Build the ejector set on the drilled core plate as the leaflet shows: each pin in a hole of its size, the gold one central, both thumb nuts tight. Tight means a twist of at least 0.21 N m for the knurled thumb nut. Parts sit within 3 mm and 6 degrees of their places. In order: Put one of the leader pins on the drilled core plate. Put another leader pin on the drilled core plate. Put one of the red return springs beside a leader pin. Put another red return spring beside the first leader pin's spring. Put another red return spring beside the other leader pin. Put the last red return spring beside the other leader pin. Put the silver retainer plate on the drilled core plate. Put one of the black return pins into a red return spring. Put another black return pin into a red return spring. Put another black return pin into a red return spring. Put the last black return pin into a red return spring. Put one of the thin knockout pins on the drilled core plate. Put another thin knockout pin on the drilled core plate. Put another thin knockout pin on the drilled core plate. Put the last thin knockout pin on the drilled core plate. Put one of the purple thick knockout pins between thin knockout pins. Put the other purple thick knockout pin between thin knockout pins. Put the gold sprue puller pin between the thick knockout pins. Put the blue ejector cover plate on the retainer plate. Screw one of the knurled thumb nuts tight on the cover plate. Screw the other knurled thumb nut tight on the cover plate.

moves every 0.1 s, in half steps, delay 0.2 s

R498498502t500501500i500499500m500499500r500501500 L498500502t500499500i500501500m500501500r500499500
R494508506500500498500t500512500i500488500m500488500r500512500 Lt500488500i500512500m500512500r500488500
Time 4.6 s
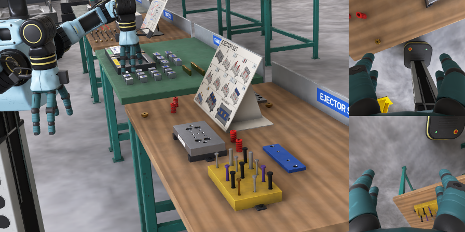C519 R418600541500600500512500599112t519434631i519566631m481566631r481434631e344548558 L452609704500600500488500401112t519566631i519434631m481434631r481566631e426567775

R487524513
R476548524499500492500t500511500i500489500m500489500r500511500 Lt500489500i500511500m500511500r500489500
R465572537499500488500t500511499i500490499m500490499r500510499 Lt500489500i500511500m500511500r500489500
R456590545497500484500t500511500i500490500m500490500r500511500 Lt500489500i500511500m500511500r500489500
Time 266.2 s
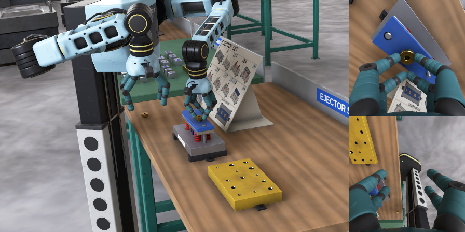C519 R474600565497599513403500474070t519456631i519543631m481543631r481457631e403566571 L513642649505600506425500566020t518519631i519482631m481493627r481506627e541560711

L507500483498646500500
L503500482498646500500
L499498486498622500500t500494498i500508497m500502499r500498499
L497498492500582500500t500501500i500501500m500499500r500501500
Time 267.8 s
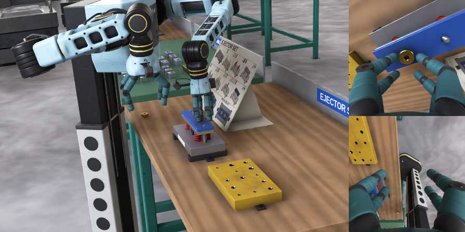C519 R474600565497599513403500474070t519456631i519543631m481543631r481457631e403566571 L515642646508600500498500600030t519524631i519477631m481478630r481523630e541559711

L490500521500364500500
L487498519500364500500
L483498515500364500500
L481500512500362498500
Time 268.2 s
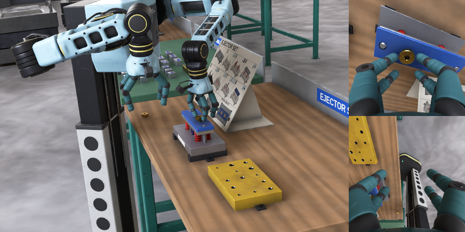C519 R474600565497599513403500474070t519456631i519543631m481543631r481457631e403566571 L513642650505600507423500564030t519524631i519477631m481477631r481523631e541559711

L481500510500362498500
L480500506500362498500
L480500502500364500500
L480500498500364500500
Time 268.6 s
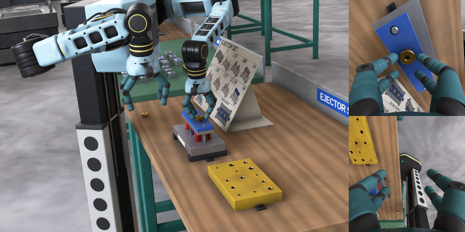C519 R474600565497599513403500474070t519456631i519543631m481543631r481457631e403566571 L510642651500600508400500492030t519524631i519477631m481477631r481523631e541561711

L479498494500364500500
L483498489500364500500
L485498487498364500500
L489500485500364500500
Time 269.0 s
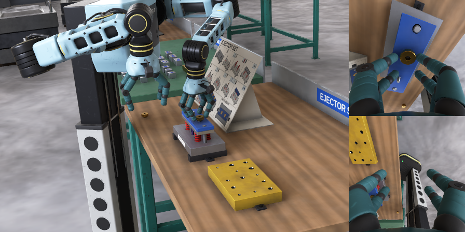C519 R474600565497599513403500474070t519456631i519543631m481543631r481457631e403566571 L507642650494600507427500432030t519524631i519477631m481477631r481523631e541562711

L491500485500362500500e500496500
L495500482500362500500
L499498482500362498500
L503498484500364498500
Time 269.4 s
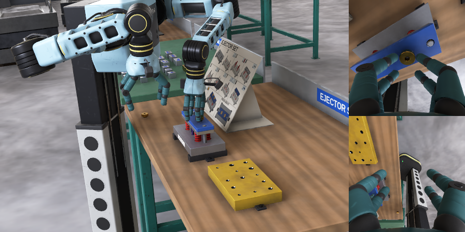C519 R474600565497599513403500474070t519456631i519543631m481543631r481457631e403566571 L506642646491600500506500400030t519524631i519477631m481477631r481523631e541562712

L507498485500364500500
L511500487500364500500
L515500489500364500500
L515500493500364500500
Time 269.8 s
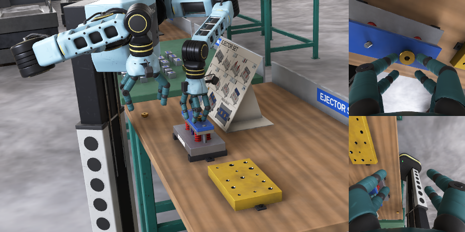C519 R474600565497599513403500474070t519456631i519543631m481543631r481457631e403566571 L507642643494600495566500425030t519524631i519477631m481477631r481523631e541561711

L516498495500362498500
L518498499500362498500
L518498503500362498500e498488496
L519500507498364500500
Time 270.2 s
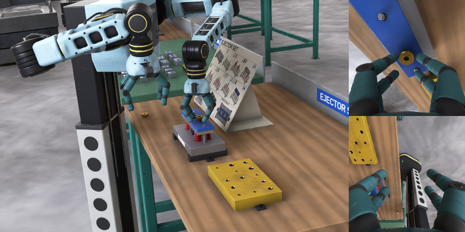C519 R474600565497599513403500474070t519456631i519543631m481543631r481457631e403566571 L510642642499600492600500493030t519524631i519477631m481477631r481523631e541560711

L517500511498370500500t500496500i500505500m500505500r500495500
L511498509498402500500
L504498506500450500500t500496500m500505500r500495500
L496498500500524500500t500496500i500499500m500504500r500496500
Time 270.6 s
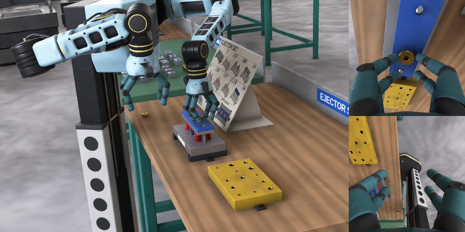C519 R474600565497599513403500474070t519456631i519543631m481543631r481457631e403566571 L513642643505600493580500560025t519521631i519479631m481480631r481520631e541559711

L488500497500588500500t500499500i500503499m500502499r500498499
L482500495500628500500t500495498i500510497m500508497r500492497
L478500498500642500500t500492497i500517494m500513495r500487495
L478500502500646500500t500491497i500518494m500513495r500487495
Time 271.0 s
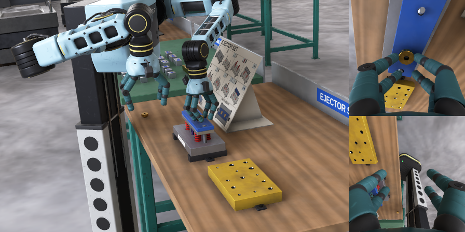C519 R474600565497599513403500474070t519456631i519543631m481543631r481457631e403566571 L511642642502600492597500525022t519518630i519480631m481486629r481514629e541560711

L478498506500646500500t500490497i500518494m500510497r500490497
L481498512500646500500
L481498514500646500500
L483500517500646500500e500498500
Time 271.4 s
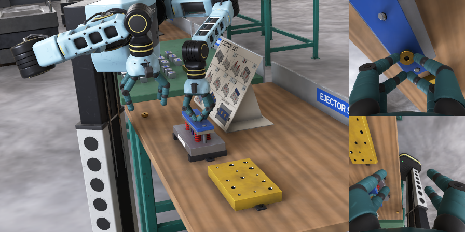C519 R474600565497599513403500474070t519456631i519543631m481543631r481457631e403566571 L508642643496600493584500446021t519518630i519481631m481494627r481506627e541561711

L488500521498646500500
L492498523500646502500
L496498524500646502500t500491497i500515494m500503498r500497498
L500500524500646500500i500515495
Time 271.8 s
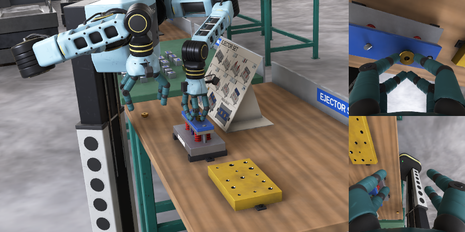C519 R474600565497599513403500474070t519456631i519543631m481543631r481457631e403566571 L506642645492600498528500404021t519518631i519482631m481494628r481506628e541561711

L504500524500646500500i500514495m500502499r500498499
L508500521500646500500
L512498519500646500500
L515498517500646500500i500515494m500504498r500496498
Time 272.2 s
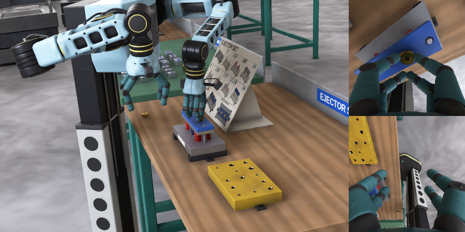C519 R474600565497599513403500474070t519456631i519543631m481543631r481457631e403566571 L506642648493600504448500414021t519519631i519482631m481493627r481507627e541562711

L517500515500646500500
L519500511500646500500
L521500506500646500500
L520498500500646500500t500489496i500516494
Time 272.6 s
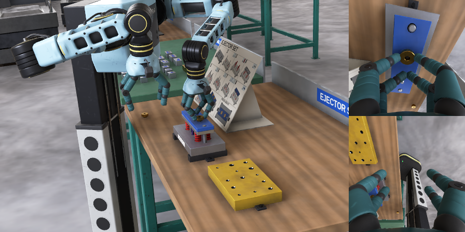C519 R474600565497599513403500474070t519456631i519543631m481543631r481457631e403566571 L510642651499600508401500490021t519519631i519482631m481494627r481507627e541561711

L520498496500646500500
L517500493500646500500
L515500489500646500500m500504498r500496498
L513498487500646500500e498488496
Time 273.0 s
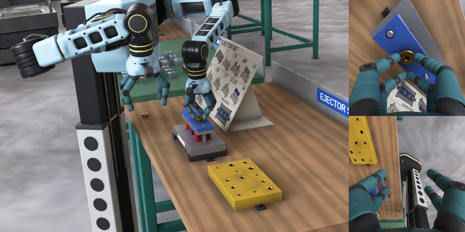C519 R474600565497599513403500474070t519456631i519543631m481543631r481457631e403566571 L513642649505600506425500566020t519519630i519482631m481494627r481507627e541561711

L509498485500646500500e498488496
L505498482500646500500e498488496
L501498482500640500500t500492498i500513496r500497499
L499498488500604500500t500497500i500504499m500501500r500499500
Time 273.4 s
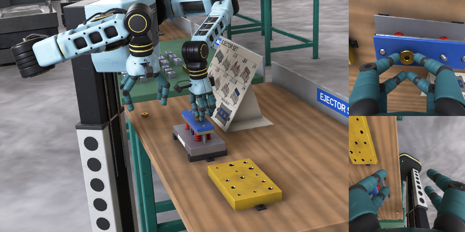C519 R474600565497599513403500474070t519456631i519543631m481543631r481457631e403566571 L514642646508600501497500600021t519518630i519481631m481494627r481507627e541559711

L500498494500562500500t500501500i500499500m500499500r500501500
Lt500503500i500497500m500497500r500503500
Lt500505499i500496499m500495500r500505500
L498500502498502500500r500504500
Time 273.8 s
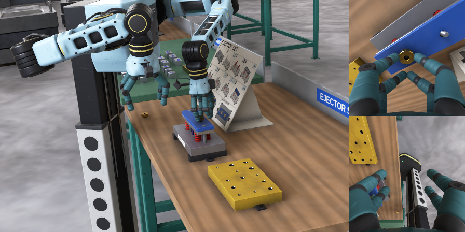C519 R474600565497599513403500474070t519456631i519543631m481543631r481457631e403566571 L514642645508600498533500594025t519520631i519479632m481492628r481508628e540558710

Lt500501500i500499500m500492501r500507501
Lm500491502r500509502
Lt499500501m500491503r500509503
L498500506500478500500m500493502r500507502
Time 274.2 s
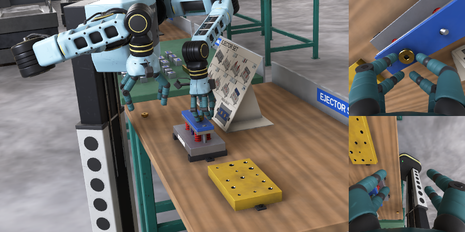C519 R474600565497599513403500474070t519456631i519543631m481543631r481457631e403566571 L514642645508600497534500594030t519523630i519476631m481485628r481515628e541558711

L501500512500436500500m500495502r500505502
L499500518500398500500
L498498520500374500500m500498501
L494498521500366500500
